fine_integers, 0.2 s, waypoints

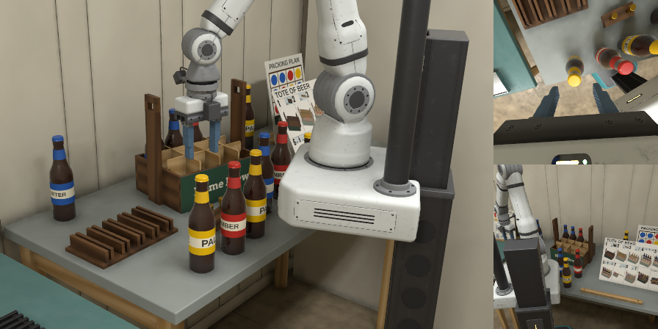R 338 199 290, 0 0 -100, -55 -83 0, 57. Base. Camera -62 1393 733, 23 -91 -35, -97 -25 2
33833,19884,29031,30059,-9032,68,5704,0,0,0

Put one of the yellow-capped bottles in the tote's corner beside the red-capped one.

33289,20509,27100,30086,-8994,13,5704,-24,-1,-5
